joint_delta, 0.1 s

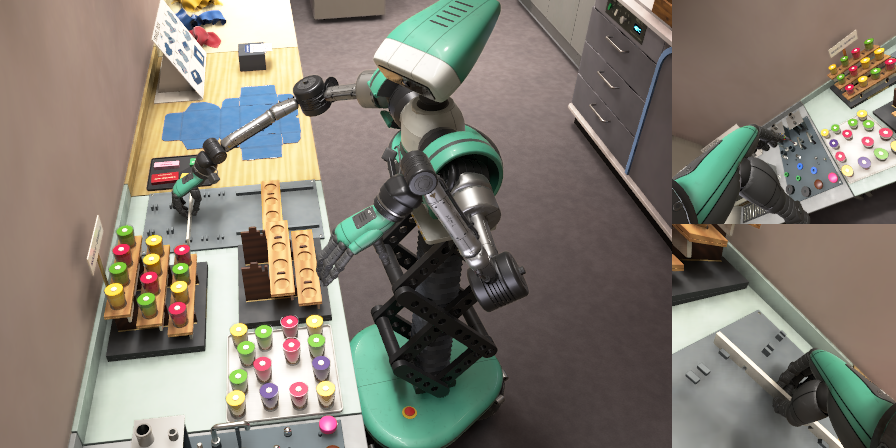R joints 72 44 -87 58 -110 35 -159, 658 -333 24, 0 0 -100, 100 4 0, 8, tips 15 35 124, 21 58 126, 4 57 126, -12 56 122, -27 59 109. L joints 24 78 37 104 83 -112 7, 345 488 466, 0 0 -100, -100 0 0, 96, tips 15 12 123, 21 -106 124, 4 -106 125, -13 -107 122, -28 -104 102. Torso joints 299. Base. Camera 564 1362 1297, -16 -76 -63, -97 23 -2

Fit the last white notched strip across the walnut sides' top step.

R500500500500500500500492t500504500i500494500m500494500r500495500l500495500 B500500500
